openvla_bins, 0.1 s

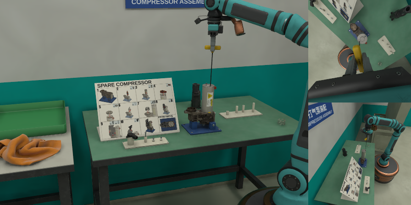R 294 -271 1606, 1 95 32, 24 -31 92, 17. Camera 1444, 0 -95 -32

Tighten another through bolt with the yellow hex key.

128 128 127 128 98 117 1
